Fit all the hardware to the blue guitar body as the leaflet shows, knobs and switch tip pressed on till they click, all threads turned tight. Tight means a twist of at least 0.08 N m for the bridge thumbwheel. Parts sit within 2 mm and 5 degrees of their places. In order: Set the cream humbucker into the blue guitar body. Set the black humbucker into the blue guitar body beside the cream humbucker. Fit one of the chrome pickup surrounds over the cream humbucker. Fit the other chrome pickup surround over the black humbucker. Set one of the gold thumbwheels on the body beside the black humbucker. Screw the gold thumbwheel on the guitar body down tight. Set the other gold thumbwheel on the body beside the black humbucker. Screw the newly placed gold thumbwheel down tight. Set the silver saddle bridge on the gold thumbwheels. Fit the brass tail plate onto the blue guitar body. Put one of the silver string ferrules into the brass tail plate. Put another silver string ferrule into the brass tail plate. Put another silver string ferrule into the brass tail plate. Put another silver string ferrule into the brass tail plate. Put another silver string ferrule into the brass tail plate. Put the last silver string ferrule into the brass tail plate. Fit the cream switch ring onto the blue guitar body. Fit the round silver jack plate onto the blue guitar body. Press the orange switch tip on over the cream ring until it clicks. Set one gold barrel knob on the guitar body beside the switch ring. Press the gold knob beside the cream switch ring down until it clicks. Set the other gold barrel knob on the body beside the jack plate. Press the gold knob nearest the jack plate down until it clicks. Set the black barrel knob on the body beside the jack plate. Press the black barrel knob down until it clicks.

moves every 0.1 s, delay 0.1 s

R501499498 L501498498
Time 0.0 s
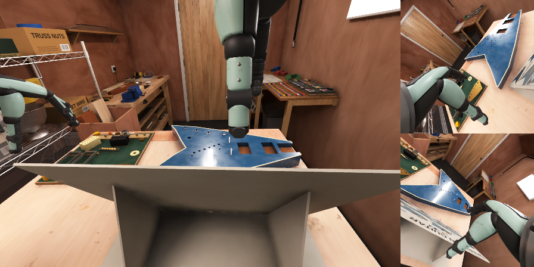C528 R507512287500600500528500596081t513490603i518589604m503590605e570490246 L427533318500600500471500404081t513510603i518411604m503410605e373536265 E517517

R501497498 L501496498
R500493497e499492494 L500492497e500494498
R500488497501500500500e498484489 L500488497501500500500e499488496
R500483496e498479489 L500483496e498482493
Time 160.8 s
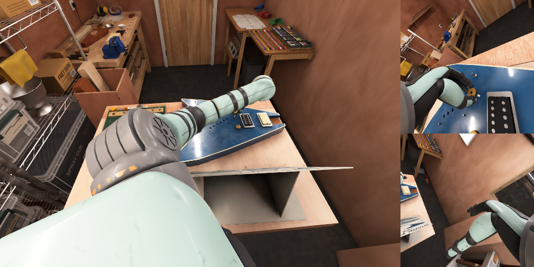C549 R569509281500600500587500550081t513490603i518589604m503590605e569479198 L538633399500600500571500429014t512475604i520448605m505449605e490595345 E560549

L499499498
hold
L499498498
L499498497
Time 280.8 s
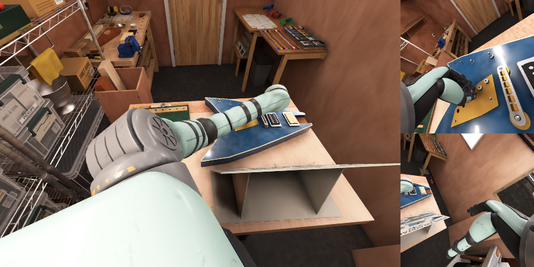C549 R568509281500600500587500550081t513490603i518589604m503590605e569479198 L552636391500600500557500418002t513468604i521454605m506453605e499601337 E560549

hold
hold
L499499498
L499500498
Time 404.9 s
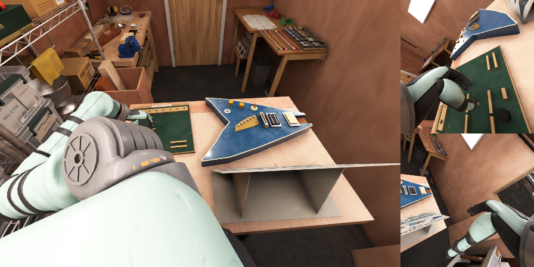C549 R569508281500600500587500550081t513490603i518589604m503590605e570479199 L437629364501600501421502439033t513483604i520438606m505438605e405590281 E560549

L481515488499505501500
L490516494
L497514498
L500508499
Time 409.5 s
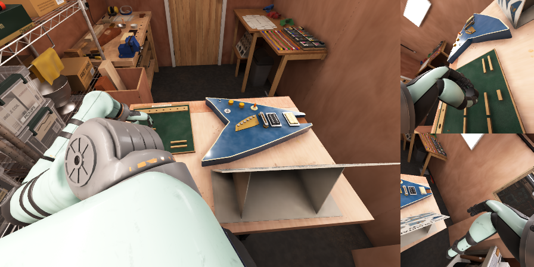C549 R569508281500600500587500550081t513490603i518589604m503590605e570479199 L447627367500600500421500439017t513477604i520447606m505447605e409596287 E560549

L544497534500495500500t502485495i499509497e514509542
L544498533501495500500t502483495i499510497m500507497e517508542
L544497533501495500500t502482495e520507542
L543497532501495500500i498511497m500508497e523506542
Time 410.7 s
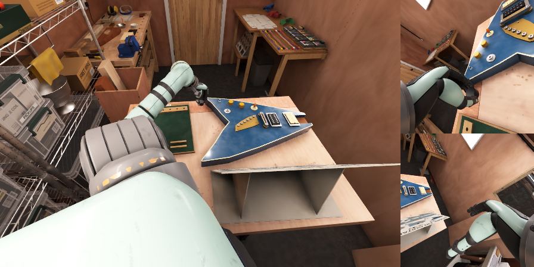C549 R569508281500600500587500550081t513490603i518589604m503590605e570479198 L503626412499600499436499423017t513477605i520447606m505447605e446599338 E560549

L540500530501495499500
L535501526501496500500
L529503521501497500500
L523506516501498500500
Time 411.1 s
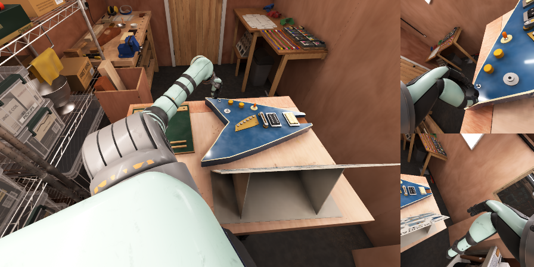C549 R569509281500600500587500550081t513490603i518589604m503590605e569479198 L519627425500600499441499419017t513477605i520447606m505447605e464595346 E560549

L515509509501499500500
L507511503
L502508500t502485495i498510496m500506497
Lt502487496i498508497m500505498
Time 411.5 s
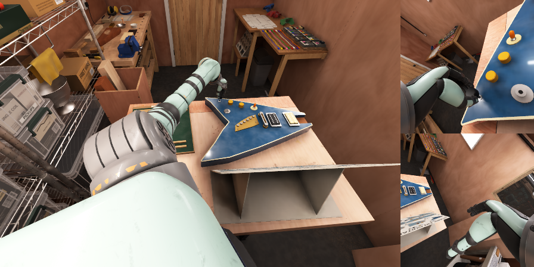C549 R569508281500600500587500550081t513490603i518589604m503590605e569479198 L523632428500600500442500419017t513477605i520447606m505447605e470594348 E560549

hold
hold
Lm500504498
hold
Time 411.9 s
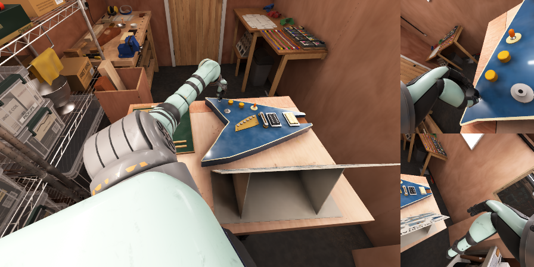C549 R569508281500600500587500550081t513490603i518589604m503590605e569479198 L523632428500600500442500419018t514477604i520447606m505447605e470594348 E560549

L499498497
hold
hold
L499498498
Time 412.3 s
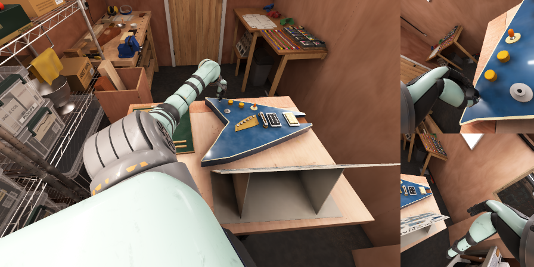C549 R569508281500600500587500550081t513490603i518589604m503590605e569479198 L523632428500600500442500419018t514477604i520447606m505447605e470594347 E560549

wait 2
L500499499
L499501500501500498500
L498502500502500497500
L498502499t500487497
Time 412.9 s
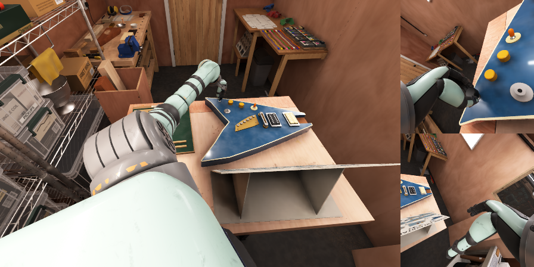C549 R569509281500600500587500550081t513490603i518589604m503590605e569479198 L522633428502600501442501419018t514477604i520447606m505447605e469595347 E560549

L500501498
L500500498
L500500498
L500501498t502485495i499509497m500506498
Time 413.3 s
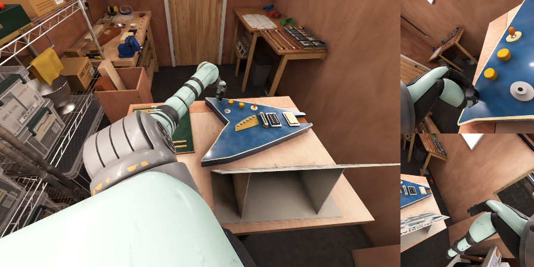C549 R569508281500600500587500550081t513490603i518589604m503590605e569479198 L523634428503600501442503419018t512477605i520447606m505447605e469595347 E560549

L500502498t503484495i499510497
L500498499t503482494m499507498
hold
Li498511496
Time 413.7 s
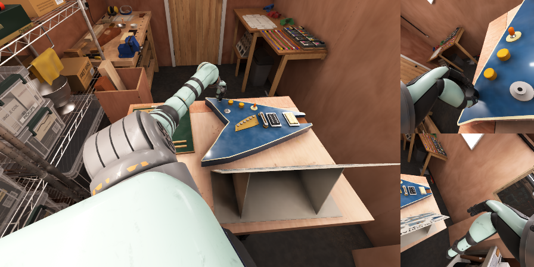C549 R569508281500600500587500550081t513490603i518589604m503590605e569479198 L523634428503600501442503419017t512476604i520447606m505447605e469595347 E560549

hold
L499498498
hold
Lt502488496i499509497m500505498
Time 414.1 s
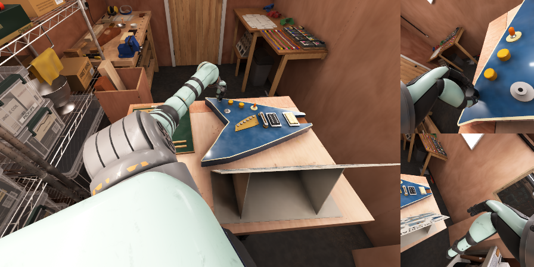C549 R569508281500600500587500550081t513490603i518589604m503590605e569479198 L523634428503600501442503419017t512476604i520447605m505447605e469595347 E560549

L499497498t502488497i499508498
L499496498
L500496498
L500497497500500501500
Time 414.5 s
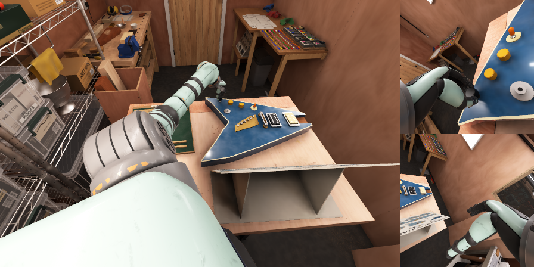C549 R569508281500600500587500550081t513490603i518589604m503590605e569479198 L522633428503600501442503419017t513477604i521447606m505447605e469595347 E560549

hold
L499499498
L499500498
L500500498
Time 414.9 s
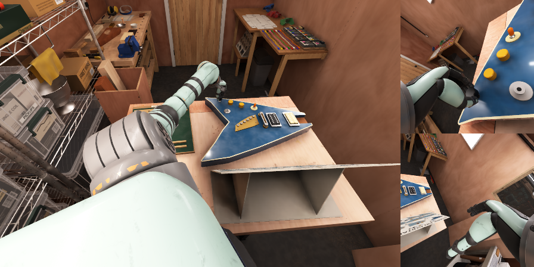C549 R569508281500600500587500550081t513490603i518589604m503590605e569479198 L522634428502600501442502419017t513477604i521447606m505447605e469595347 E560549

L500500498
hold
L499501499
L499503499t503485496i498509497
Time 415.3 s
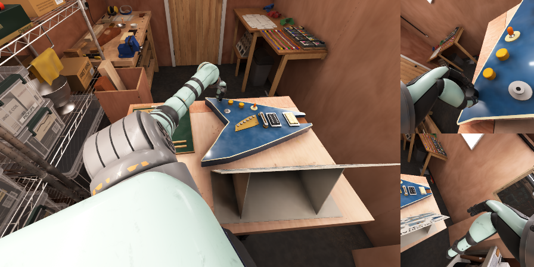C549 R569508281500600500587500550081t513490603i518589604m503590605e569479198 L523634428502600501442502419017t513477604i521447606m505447605e469595347 E560549

L499503498t503484495i498510496m500506498
L499501498t503483495i498511496
L499501498
hold
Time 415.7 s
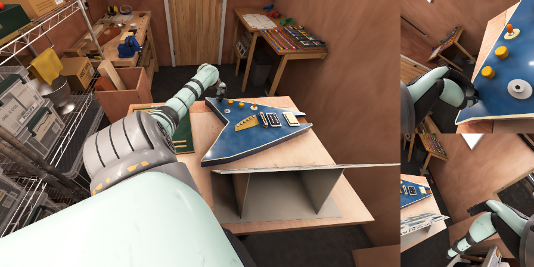C549 R569509281500600500587500550081t513490603i518589604m503590605e569479198 L522636427502600501442502419017t513476604i521447605m505447605e469596346 E560549

L500499498
hold
hold
hold
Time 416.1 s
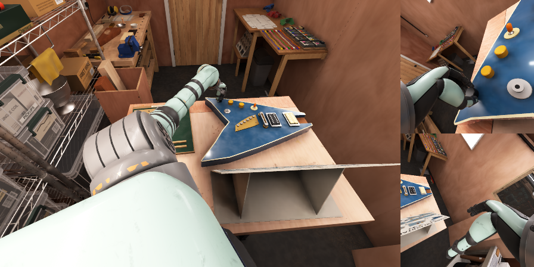C549 R569508281500600500587500550081t513490603i518589604m503590605e569479198 L522636428502600501442502419017t513476604i521447605m505447605e469596346 E560549

Lt501492498i499505499m500503499
Lt500501500i500499500m500499500
hold
Lt500502500i500498500m500498500
Lt500502500i500498500m500498500
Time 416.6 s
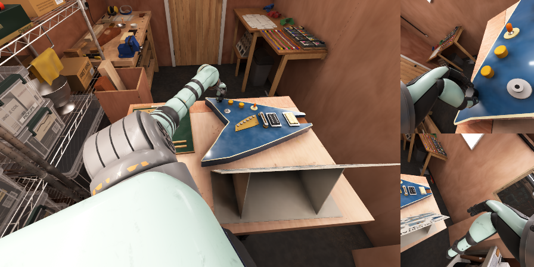C549 R569508281500600500587500550081t513490603i518589604m503590605e569479198 L523637428502600501442502419021t513478604i521445606m505445606e469596346 E560549

Lt500503500i500497500m500497500
Lt500505500i500495500m500495500
Lt500503500
Li499497500
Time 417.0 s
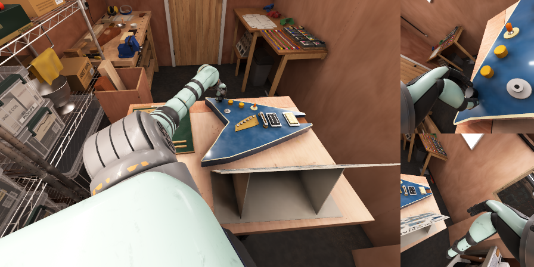C549 R569508281500600500587500550081t513490603i518589604m503590605e569479198 L522637427502600501442502419029t513482604i521440606m505440606e469596346 E560549

Lm501499500
L499495498
L499490498
L499488498
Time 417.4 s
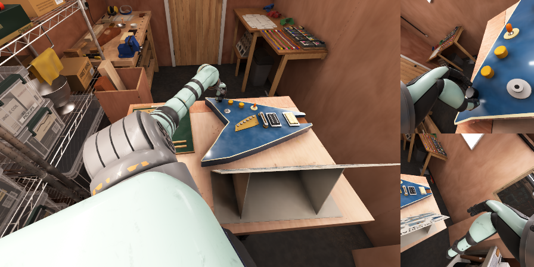C549 R569508281500600500587500550081t513490603i518589604m503590605e569479198 L522635427502600501442502419031t512482604i520439606m506440606e469596346 E560549

L499489497
L496492495
L493494491
L493497489
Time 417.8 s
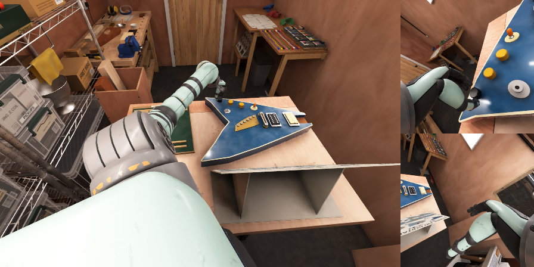C549 R569509281500600500587500550081t513490603i518589604m503590605e569479198 L521632426502600501442502419031t512482604i520439606m506440606e466596346 E560549

L494499490
L496501494
L498502497
L499503498
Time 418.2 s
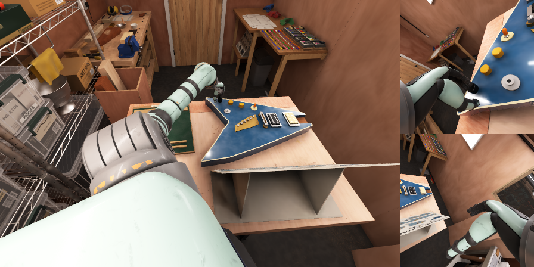C549 R569508281500600500587500550081t513490603i518589604m503590605e569479198 L519633423502600501442502419031t512482604i520439606m506440605e463598344 E560549

L500504498
L500505498
L499507498m500499500
L499509499
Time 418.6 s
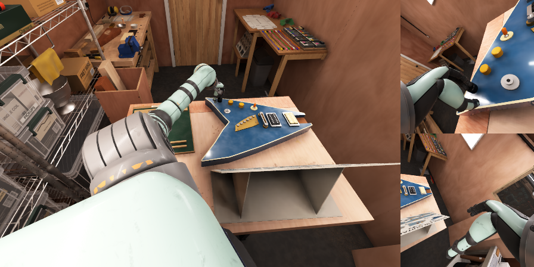C549 R569508281500600500587500550081t513490603i518589604m503590605e569479199 L519633424503600502442503419031t512482604i520439605m505440605e464598345 E560549

L499511499
L500513499i501500500
L500515499
L500515499m500499501
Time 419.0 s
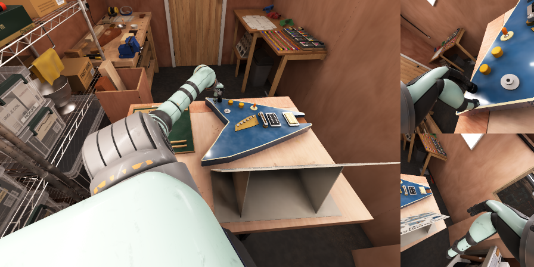C548 R569508281500600500587500550081t513490603i518589604m503590605e570479200 L520634425504600503442505419030t512482604i520439605m505440604e464598345 E560549

hold
Lm500499502
Lm500499502
Lt500501500i501499501m500497502
L499508499t500507500i502492501m500490502
L499497499t500512500i502485501m500482502
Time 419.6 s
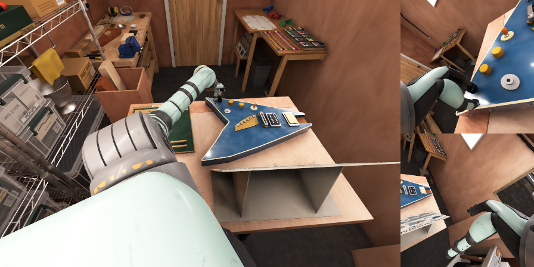C548 R569508281500600500587500550081t513490603i518589604m503590605e570479200 L520634425504600504442505419031t512483604i520439605m505439604e464598345 E560549

L500490499i502484500m499481501
L501485500i500490500m499486500
L501477498i499499499m500500499
L502466496i499503500m501505500
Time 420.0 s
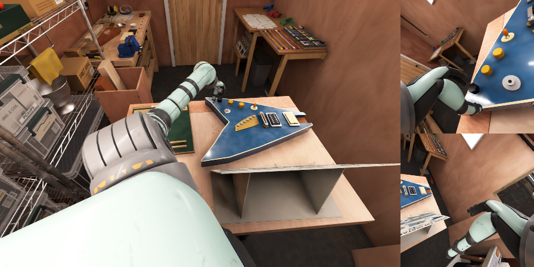C549 R569509281500600500587500550081t513490603i518589604m503590605e569479197 L519630423502600501442502419059t512494604i521423605m505421606e462596344 E560549

L510464492500502500500i499503500m501506500
L522468488499505501500
L529476487499507501500
L532486486499508500500
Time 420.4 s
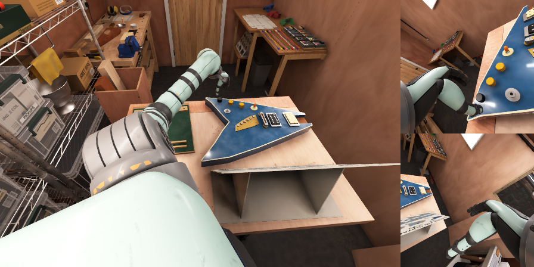C549 R569508281500600500587500550081t513490603i518589604m503590605e570479198 L526616421501600501438501421056t512495604i520427605m506427606e467592349 E560549

L529492487499507500500
L524494489500505500500
L517495490500504500500
L511496492500503500500
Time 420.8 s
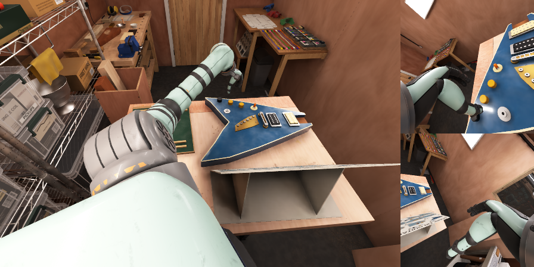C549 R569509281500600500587500550081t513490603i518589604m503590605e569479198 L537614415500600500431500428056t512495604i520427605m506427606e472591349 E560549

L507497494500502500500
hold
hold
hold
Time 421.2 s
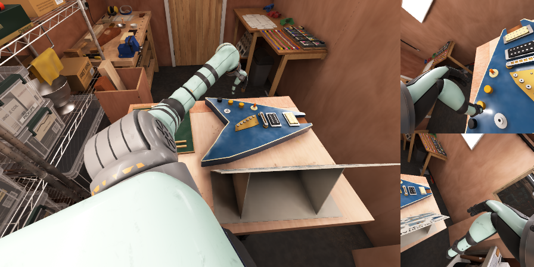C549 R569508281500600500587500550081t513490603i518589604m503590605e569479198 L540613414500600500429500429056t512495604i520427605m506427606e474591350 E560549

hold
hold
hold
hold
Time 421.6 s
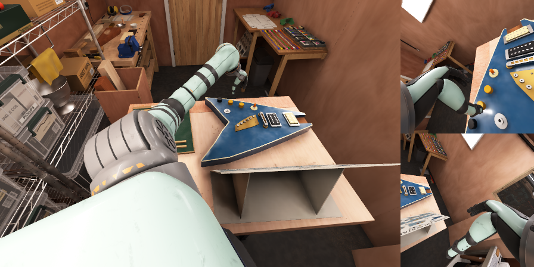C549 R569508281500600500587500550081t513490603i518589604m503590605e569479198 L540613414500600499429500429056t512495604i520427605m506427606e473591349 E560549

hold
hold
hold
hold
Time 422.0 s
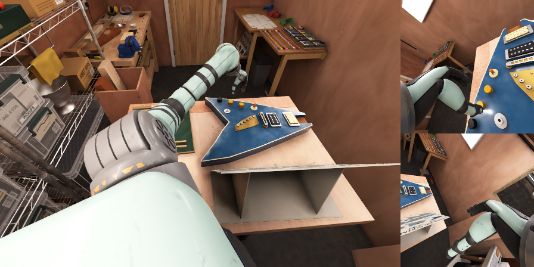C549 R569508281500600500587500550081t513490603i518589604m503590605e569479198 L540613414500600499429500429056t512495604i520427605m506427606e474591350 E560549

hold
hold
hold
hold
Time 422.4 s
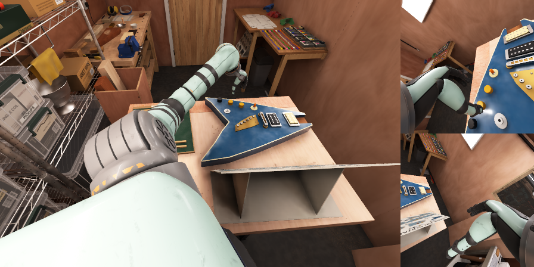C549 R569508281500600500587500550081t513490603i518589604m503590605e569479198 L540613414500600499429500429056t512495604i520427605m506427606e474591350 E560549

done
